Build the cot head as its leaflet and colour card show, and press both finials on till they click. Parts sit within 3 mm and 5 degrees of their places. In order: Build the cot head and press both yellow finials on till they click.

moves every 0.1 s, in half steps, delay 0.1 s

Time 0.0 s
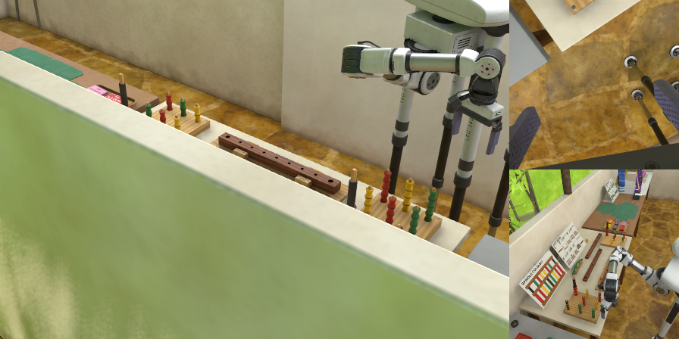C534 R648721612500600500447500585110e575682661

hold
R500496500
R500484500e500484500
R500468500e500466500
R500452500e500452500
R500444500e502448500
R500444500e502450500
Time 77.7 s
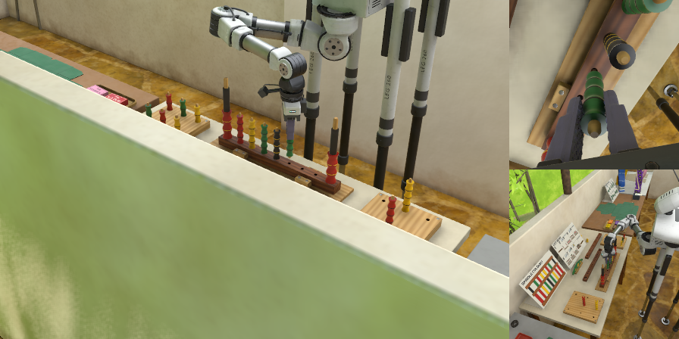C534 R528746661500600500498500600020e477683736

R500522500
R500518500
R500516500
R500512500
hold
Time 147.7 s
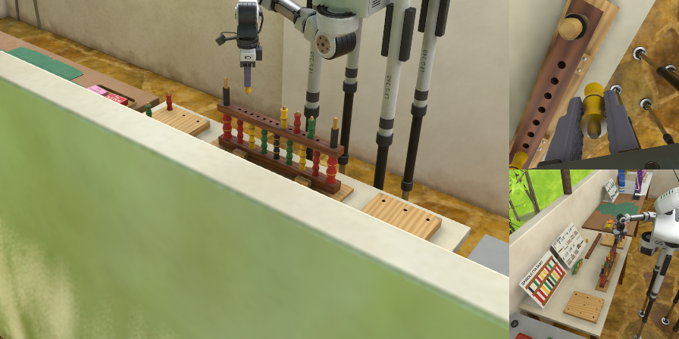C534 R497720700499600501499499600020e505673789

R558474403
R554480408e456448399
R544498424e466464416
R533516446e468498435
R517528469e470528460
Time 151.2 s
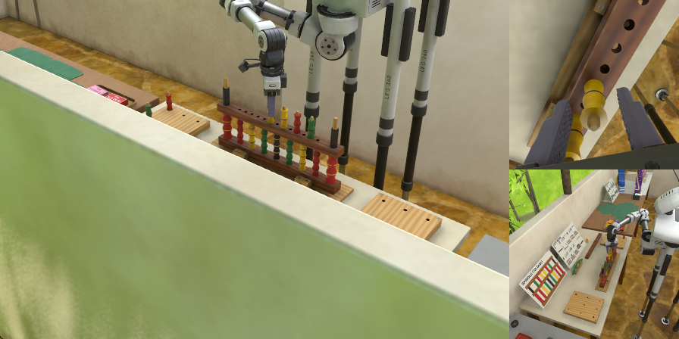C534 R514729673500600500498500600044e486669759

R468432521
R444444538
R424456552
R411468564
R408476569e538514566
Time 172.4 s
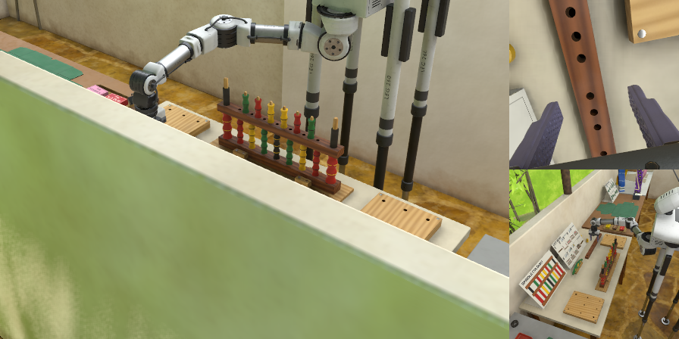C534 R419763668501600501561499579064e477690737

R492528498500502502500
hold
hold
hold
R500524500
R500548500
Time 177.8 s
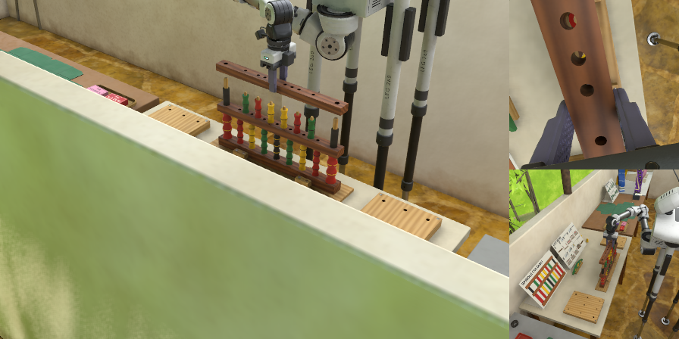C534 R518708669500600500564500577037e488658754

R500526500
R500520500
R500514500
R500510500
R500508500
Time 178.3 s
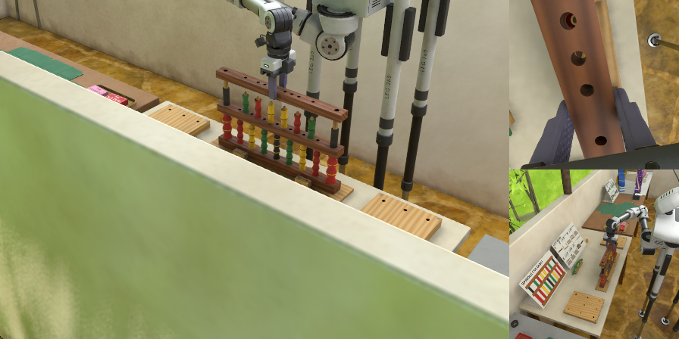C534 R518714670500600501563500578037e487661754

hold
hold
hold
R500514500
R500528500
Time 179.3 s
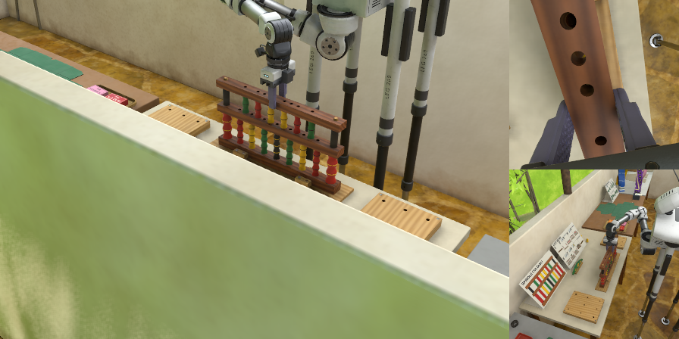C534 R518722670500600500563500578037e486664754

hold
hold
R500502500500500500527
hold
hold
hold
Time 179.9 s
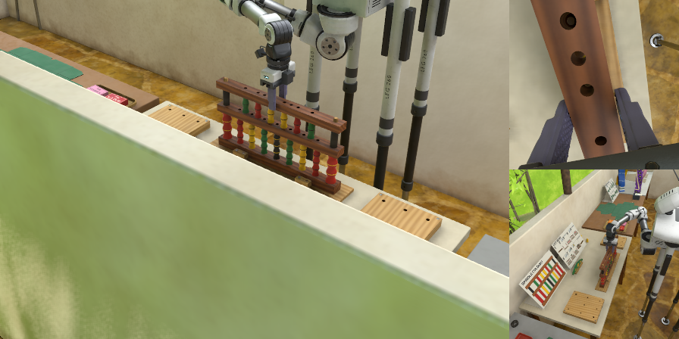C534 R518723670500600500563500578047e486664754

hold
hold
R500494500
R500482500
R497468495
R493452486
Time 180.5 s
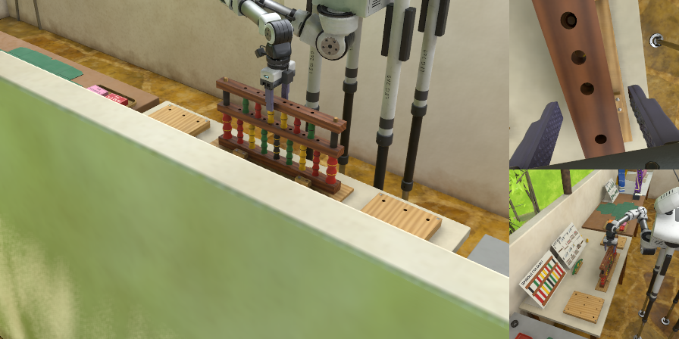C534 R518722670500600500563500578064e486664754

R483452465
R471464440
R461488419500500500476
R454510405
R453532403
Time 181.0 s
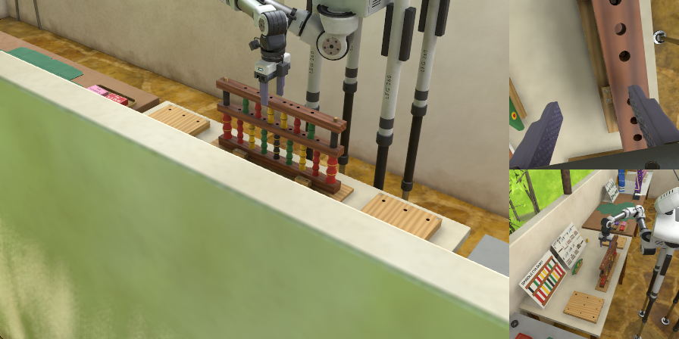C534 R513713659500600501563499578064e485660744

R454546405
R458556408
R459562410
R459566412
R460570415
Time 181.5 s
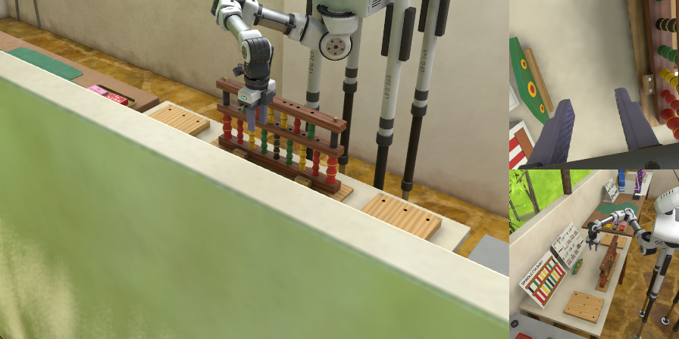C534 R502724636500600501563499578040e481665723

R460572415
R462572417
R462574417
R463576420
R467578429
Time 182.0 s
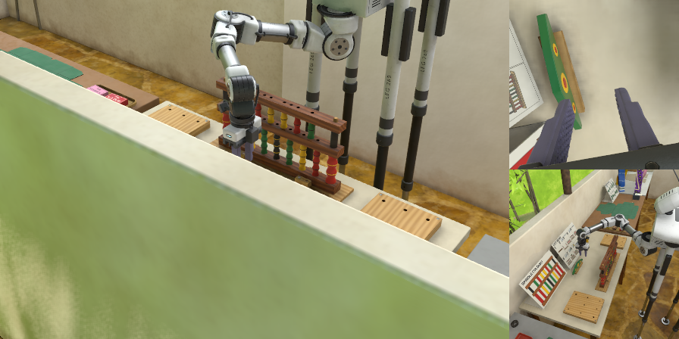C534 R492741615500600501563499578040e481676703

R476576445
R483566465
R491550484
R497530495
hold
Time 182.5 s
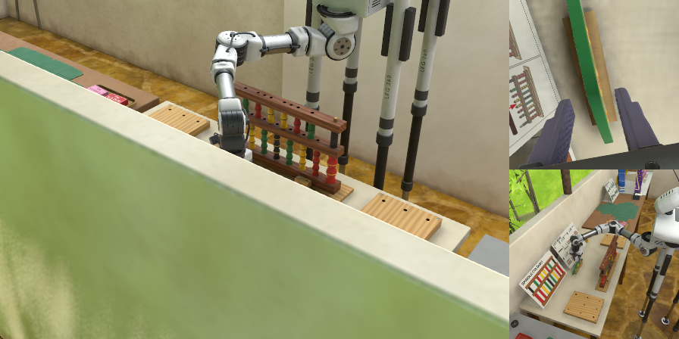C534 R486758603500600501563499578040e484686691

hold
hold
R500522500
R498542500
R500554502
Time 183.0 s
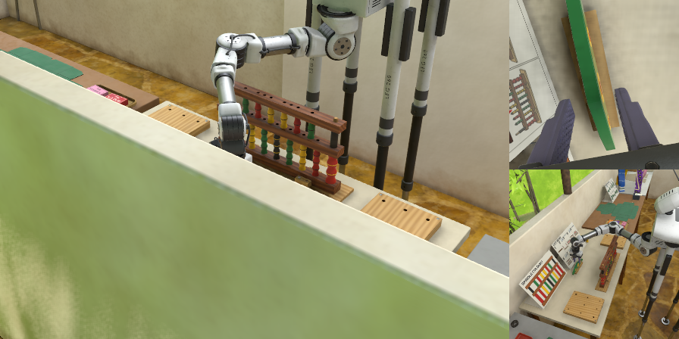C534 R486762603500600501563499578040e484688691

R500546500
R500530500
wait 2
R502500500500500500460
hold
R500500500
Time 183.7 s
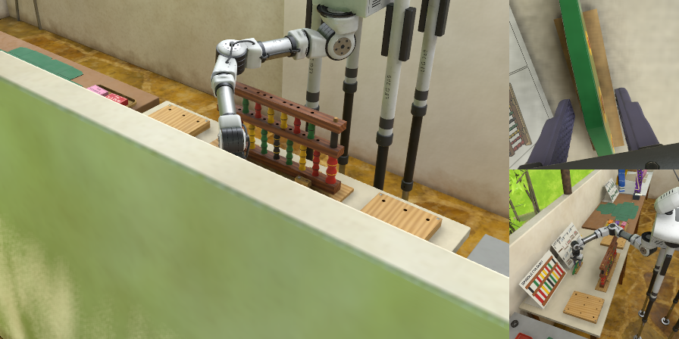C534 R486770603500600501563499578040e484693691

hold
hold
hold
R500498500
R500488500
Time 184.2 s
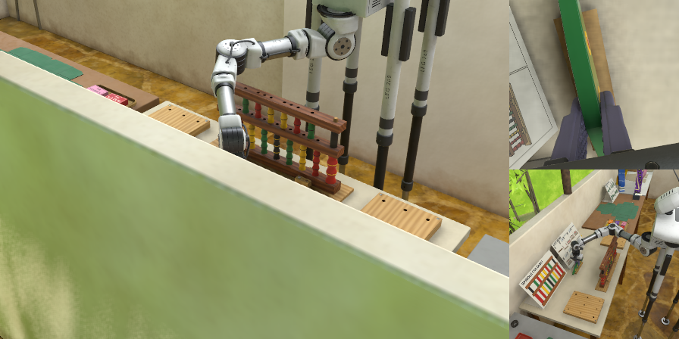C534 R486770603500600501563499578013e484693691

R500472502
R503448507
R508426518
R518412537
R526408555
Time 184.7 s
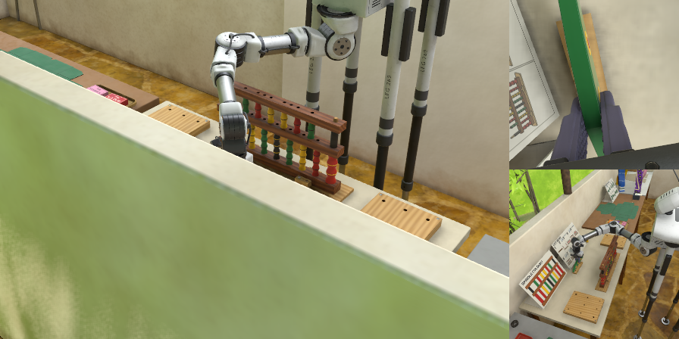C534 R487759605500600500563500578013e483687693

R533410569
R536414576
R537418578
R537420578
R537420578
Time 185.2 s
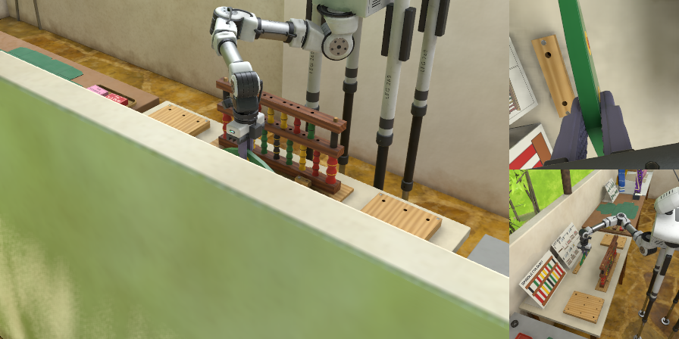C534 R496737622499600500563500578013e480673709

R537420578
R539420579
R539420579
R539422581e503494564
R539422581e502506564
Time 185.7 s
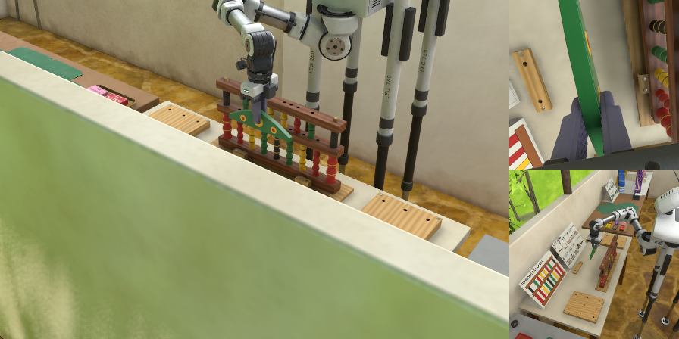C534 R505717642499600500563500578013e482662727

R538426583e510494564
R538426583
R537432578
R535444572
R528470558
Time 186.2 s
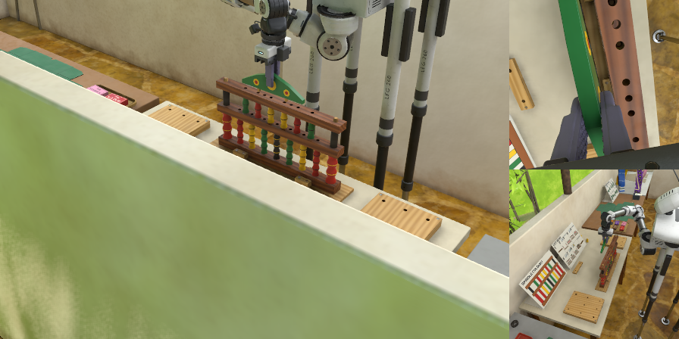C534 R515699662499600500563501578013e485659744

R519494541
R511514523
R506522510
R501518502
hold
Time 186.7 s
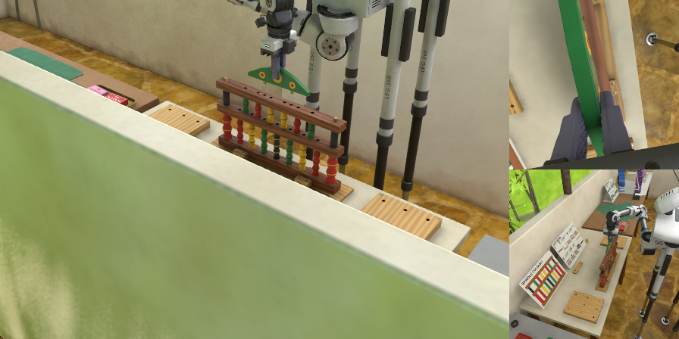C534 R518699670500600501563500578013e487660752

hold
hold
R499514498
R499530498
R500538500
R500532500
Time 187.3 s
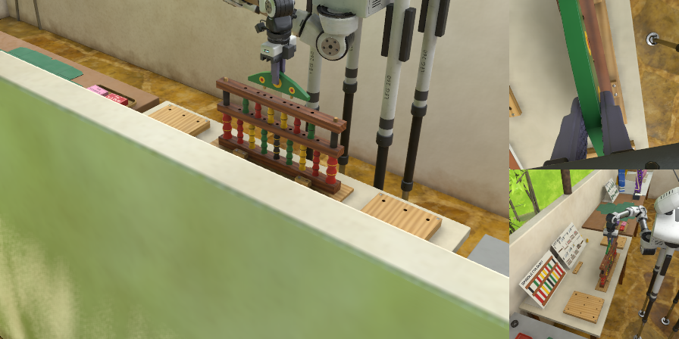C534 R518704669500600501563500578013e486661752

R500526500
R500522500
R500520500
R500516500
R500510500
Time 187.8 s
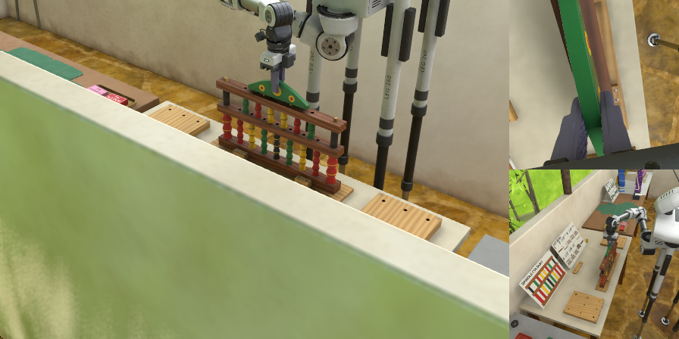C534 R518710669500600501563500578013e485664752

hold
hold
hold
R500500500500500500527
hold
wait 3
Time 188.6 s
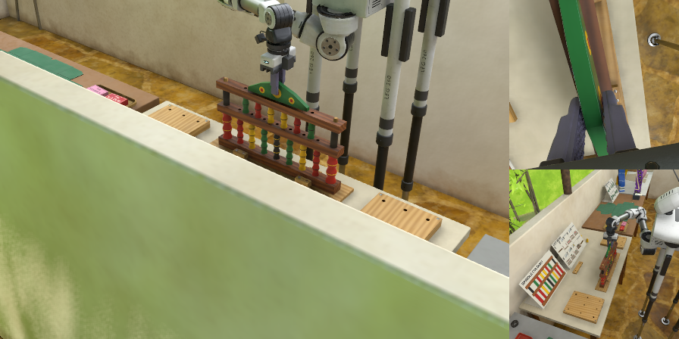C534 R518711669500600500563500578025e485665752

hold
R500494500
R500482500
R498464500500498500500
R493444496500494502500
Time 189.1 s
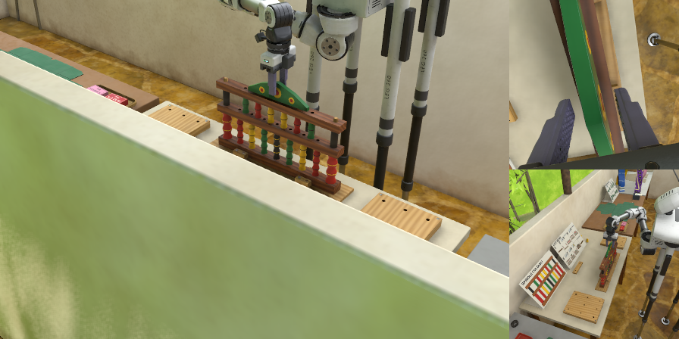C534 R518709669500600500563500578040e485664752

R476436490500486502500
R452444478500478502500
R426464464501470504514
R408482452501464506500
R400496444501462506500e492498465
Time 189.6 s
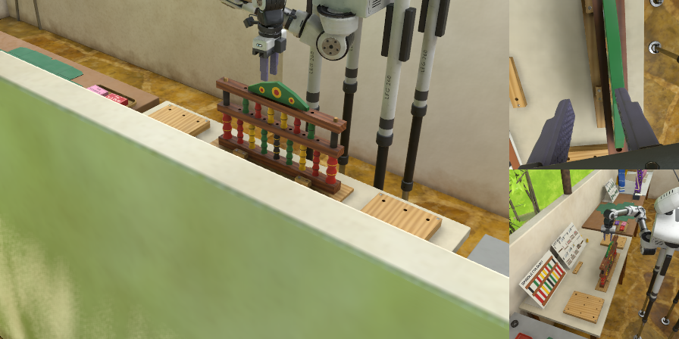C534 R509696666498600500551501586040e485663748

R399506440501462506500e498486467
R399510440500462508500e495494462
R399514441498460508500e488516454
R399516441499460506500e487522452
R401516442499460506500
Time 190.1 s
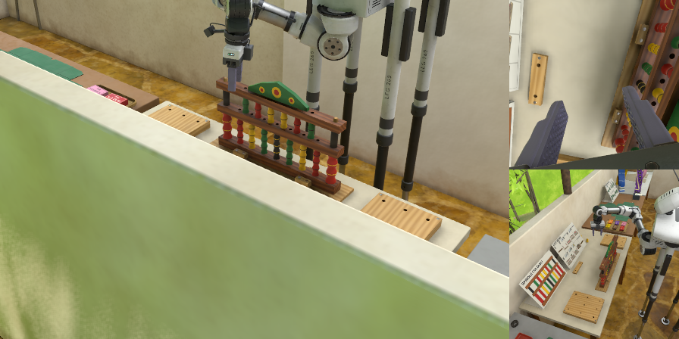C534 R484697651494600499520502598054e482664738

R403514442500460508500
R404514443500460508500
R403516442500460508500
R401516440498460508500
R399518440498462508500
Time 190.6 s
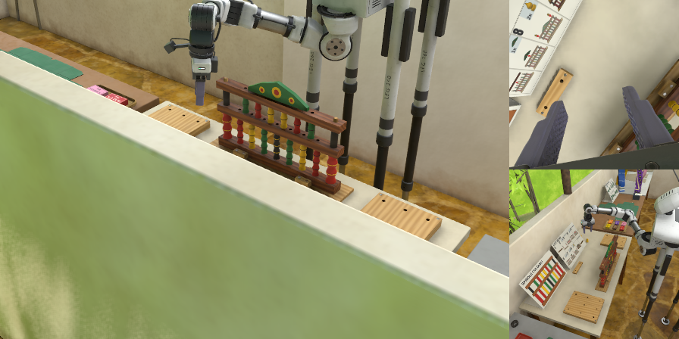C534 R460701637491600497486501599054e480668724

R399520440498462508500
R399524440498464508500
R399528440498464508500
R408536444498468508500
R426544454500474508500
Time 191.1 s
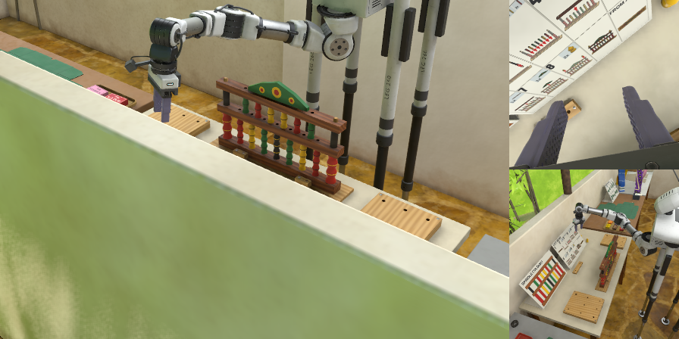C534 R435706623488599493455501589054e482672704

R450546470501480506500
R473538483499488504500
R489526493
hold
R500504500500500502500
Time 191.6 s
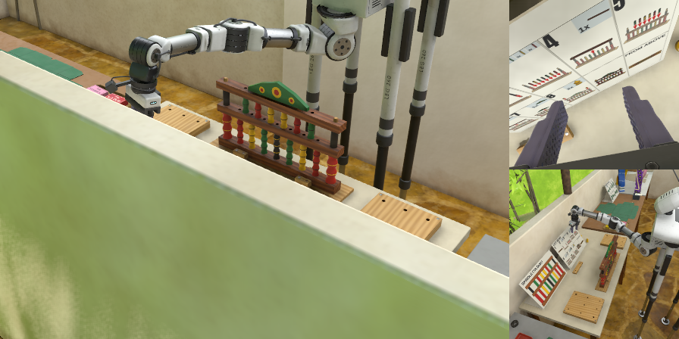C534 R424716616487599491442500581054e485677692

hold
hold
hold
B501497500
B501492500
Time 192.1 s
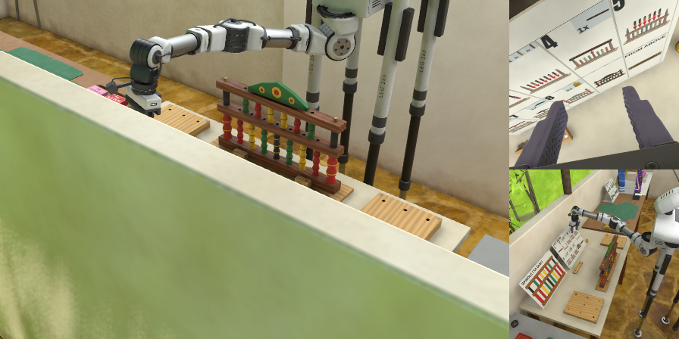C534 R424716616486599491442499581054e484677693

B502485500
R498500501 B503479500
B505473500
B506468500
B506463500
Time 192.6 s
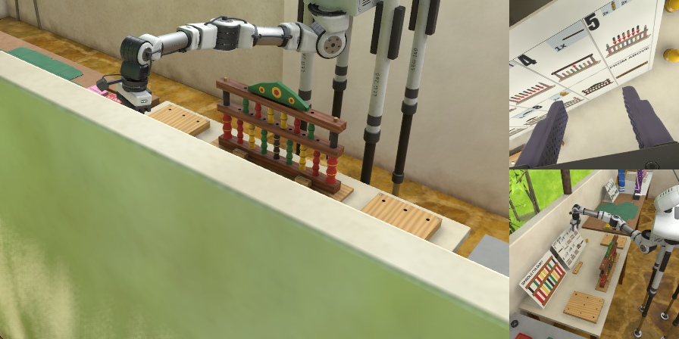C534 R416716621486599491442499581054e478677697

B507460500
B507458501
B508456501
B507455500
B507455500
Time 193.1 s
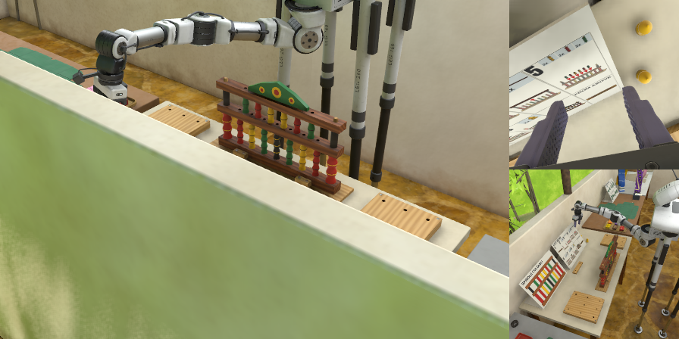C534 R398716631486599491442499581054e460677707

B507457500
B507458501
B507461500
B506465500
B505470500
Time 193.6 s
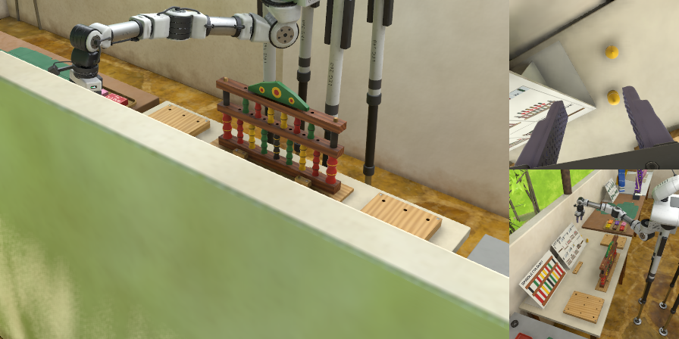C534 R379716641486599491442499581054e441677718

B504475500
B504480500
B503486500
B501493500
hold
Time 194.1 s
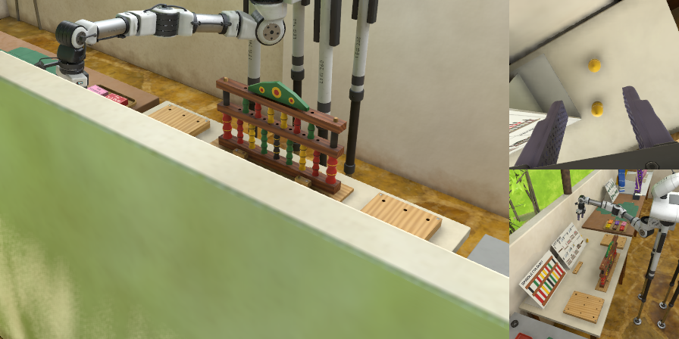C534 R369716647486599491442499581054e430677723

hold
hold
hold
hold
hold
